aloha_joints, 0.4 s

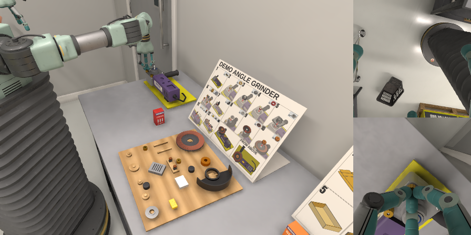R joints 94 39 -105 60 -111 97 -157, 617 -352 110, 0 0 -100, 85 -53 0, 3, tips 0 -9 147, 8 5 147, -8 4 147. L joints 115 49 -83 116 -112 133 -67, 392 227 338, 0 0 -100, 0 -100 0, 142, tips 0 82 147, 71 -41 147, -71 -41 147. Torso joints 401. Base. Camera -449 -882 663, 75 25 -61, 32 -95 0
[2.007, 0.848, -1.448, 2.021, -1.957, 2.318, -1.170, 1.00, 0.000, 0.082, 0.147, 0.071, -0.041, 0.147, -0.071, -0.041, 0.147, 1.638, 0.672, -1.826, 1.051, -1.932, 1.688, -2.738, 0.02, 0.000, -0.009, 0.147, 0.008, 0.005, 0.147, -0.008, 0.004, 0.147, 0.401, 0.000, 0.000, 0.000]

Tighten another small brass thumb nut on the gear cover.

[2.005, 0.844, -1.452, 2.012, -1.959, 2.317, -1.175, 1.00, 0.000, 0.082, 0.147, 0.071, -0.041, 0.147, -0.071, -0.041, 0.147, 1.596, 0.668, -1.786, 1.035, -1.967, 1.687, -2.210, 0.02, 0.000, -0.009, 0.147, 0.009, 0.006, 0.147, -0.008, 0.005, 0.147, 0.401, 0.000, 0.000, 0.000]
